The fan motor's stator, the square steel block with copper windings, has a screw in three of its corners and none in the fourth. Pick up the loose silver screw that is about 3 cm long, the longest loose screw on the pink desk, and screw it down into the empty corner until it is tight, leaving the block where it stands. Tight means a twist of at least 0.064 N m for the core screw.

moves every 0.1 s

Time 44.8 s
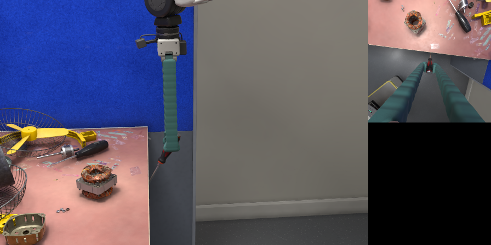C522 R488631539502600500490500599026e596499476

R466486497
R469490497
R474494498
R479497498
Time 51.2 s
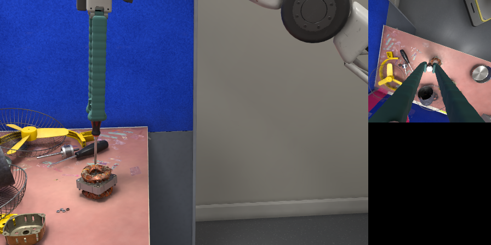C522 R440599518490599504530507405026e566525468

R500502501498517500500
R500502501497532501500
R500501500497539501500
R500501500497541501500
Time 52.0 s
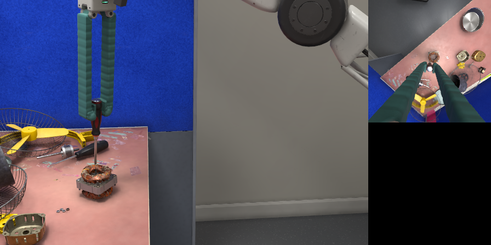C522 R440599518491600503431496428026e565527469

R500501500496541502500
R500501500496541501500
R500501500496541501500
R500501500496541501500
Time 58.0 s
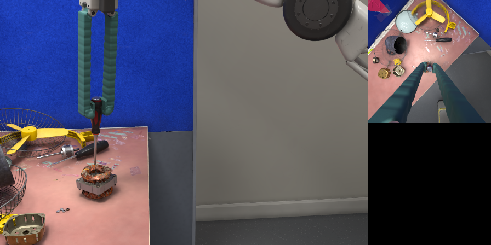C522 R440598518489599504570505571026e567524468

R500502500502478499500
R501501499501492500500
R500502500
R500502500
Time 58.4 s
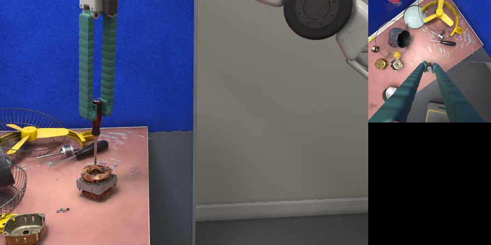C522 R440600518490599504560503580026e568523468

hold
R500501500
hold
hold
R500501500498517500500
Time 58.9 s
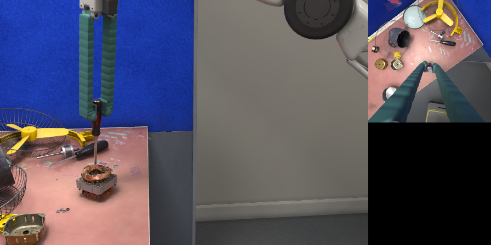C522 R440600518489599504560503580026e568523468

R500501500497534501500
R500501500496541501500
R500501500496541502500
R500501500496541502500
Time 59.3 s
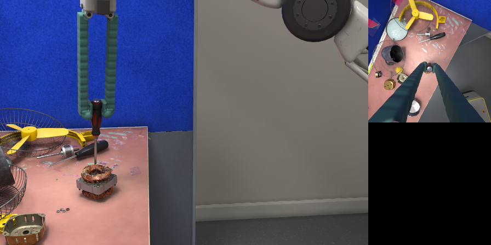C522 R440600518490599504593508536026e567524468

R500501500496541502500
R500501500496541502500
R500501501496541502500
R500501501496541502500
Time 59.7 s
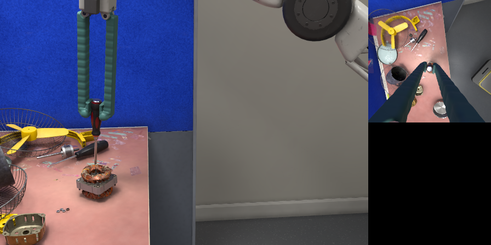C522 R440600518490599505596511476026e567524467

R500501501496541502500
R500501500496541502500
R500501500496541502500
R499501500496541501500
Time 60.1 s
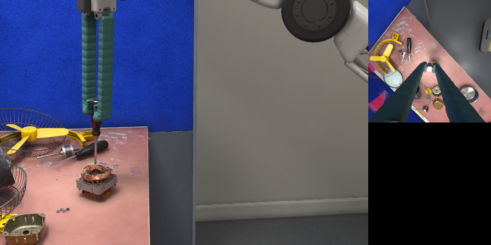C522 R440600518490599504565510424026e567524468

R499501500496541501500
R500501500496541502500
R501501501496541502500
R500501501496541502500
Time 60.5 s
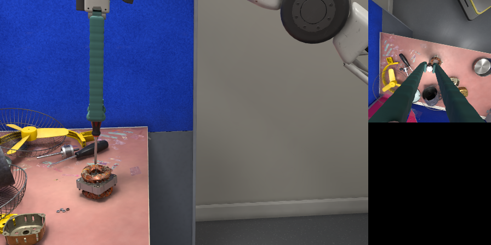C522 R440600518490599504509505401026e566525468

R499501501496541501500
R500501500496541501500
R500501500496541502500
R500501500496541502500
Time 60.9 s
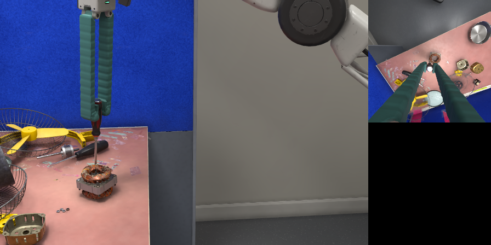C522 R440600518491599503450498413026e566526469

R500501500496540501500
R500501500496540501500
R500501500496541502500
R500501500496541502500
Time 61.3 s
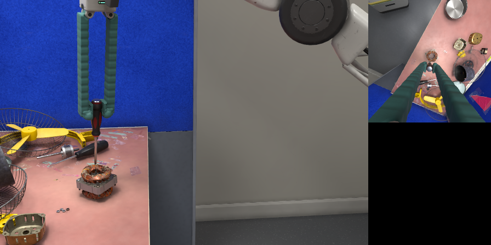C522 R440600518490599503410493457026e566525468

R500501500496541501500
R500501500496541501500
R500501500496541501500
R500501500496541501500
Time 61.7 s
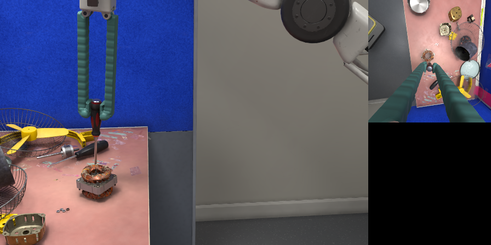C522 R440600518490599503402490517026e566525468

R500501500496541501500
R500501500496541502500
R500501500496541502500
R500501500496541501500
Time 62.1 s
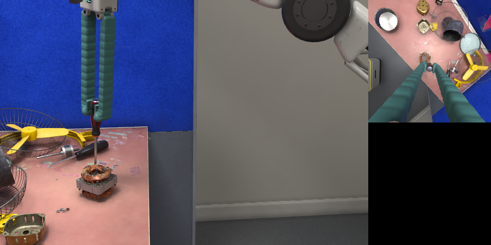C522 R440600518490599504430490571026e567524468

R500501500496541501500
R500501500496541502500
R500501500496540502500
R500501500496540502500
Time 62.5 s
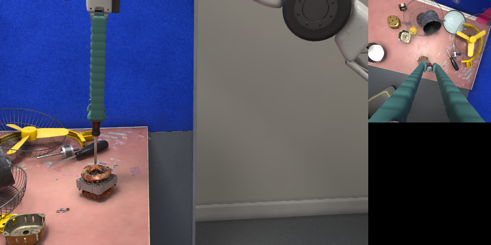C522 R440600518490599504483495598026e567524468

R500501500497532501500
R500501500498516501500
hold
R500501500500500500500
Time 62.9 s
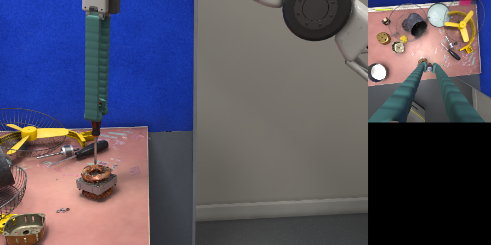C522 R440600518490599504513498599026e567524468

hold
hold
R501498500
R501496500500497500500
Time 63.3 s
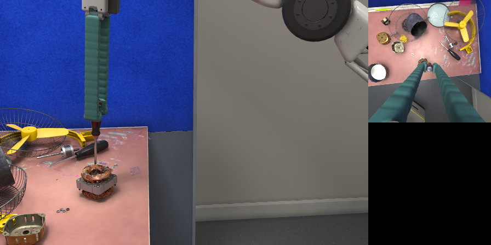C522 R440600518490599504512497599026e567524468

R501495500502483499500
R500497500503467499500
R500499500504460498500
R500499500504459498500
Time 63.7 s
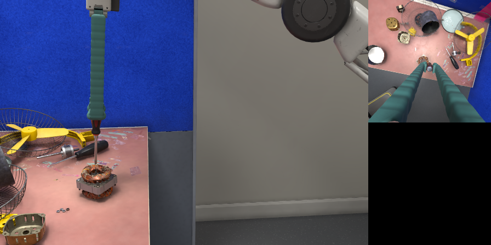C522 R440599518490599504473494596026e567525468

R500499499504459498500
R500499500504459499500
R500500500504459499500
R501499500504460498500
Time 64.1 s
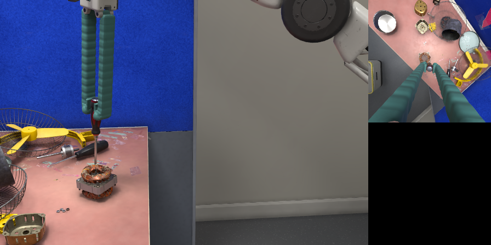C522 R440599518490599504423490562026e567524468

R500499500504460498500
R500499500504459498500
R501500500504459498500
R501500500504459498500
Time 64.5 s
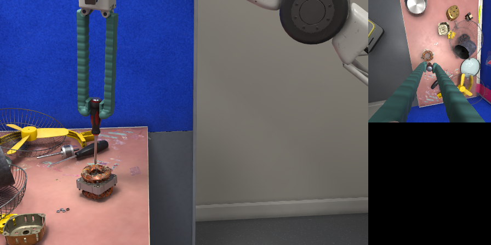C522 R440599518490599504401490507026e566525468

R500499500504459498500
R500499500504459498500
R501500500504459498500
R501499500504459498500
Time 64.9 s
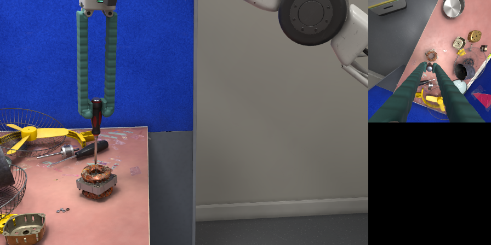C522 R440599518491599504415494448026e566526468

R500499500504459498500
R500500500504459498500
R500499500504460498500
R500499500504460499500
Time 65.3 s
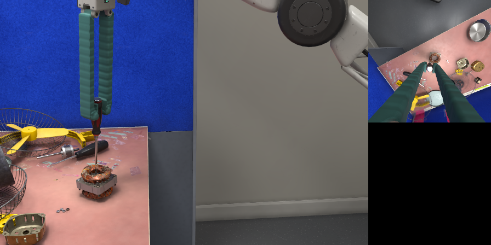C522 R440599518491600504460500408026e565527468

R500499500504459499500
R501498501504459499500
R501500500504459498500
R500500500504459498500
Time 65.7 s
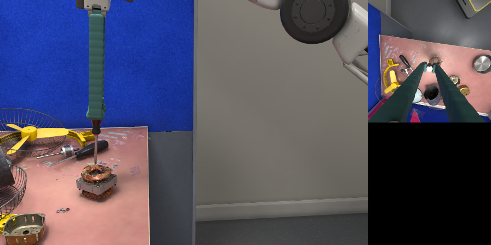C522 R440599518491599504520506402026e566525468

R500500500504459498500
R500499500504459498500
R500499500504459498500
R500500500504459499500
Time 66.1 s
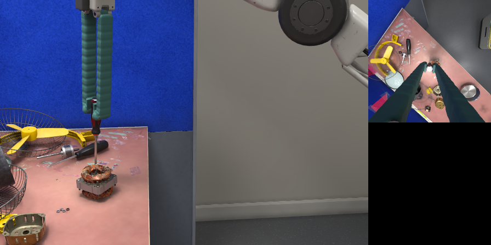C522 R440599518491599504573510432026e565526468

R501499500504459499500
R501498500504460499500
R500500500504460498500
R500500500504459498500
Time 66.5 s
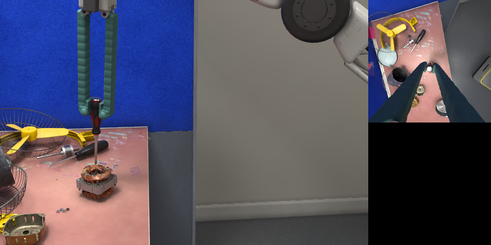C522 R440599518490599504598510486026e566525468

R500500500504459499500
R500498500504459499500
R500498501504459499500
R500500500504459498500
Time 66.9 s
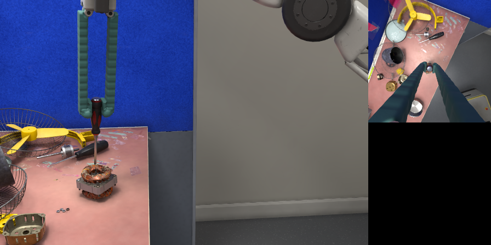C522 R440599518490599504589507546026e567524468

R500499500504459498500
R500500500503468499500
R500502500501485500500
R500502500500496500500
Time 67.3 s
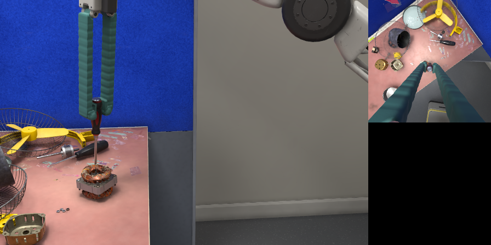C522 R440599518490599504561503579026e567524468

R500503500
R500502500
R500501500
hold
hold
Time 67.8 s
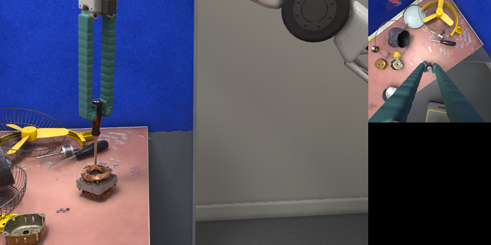C522 R440600518490599504561503580026e567524468

R500501500498517501500
R500501500497534502500
R500501500496541502500
R500501500496541502500
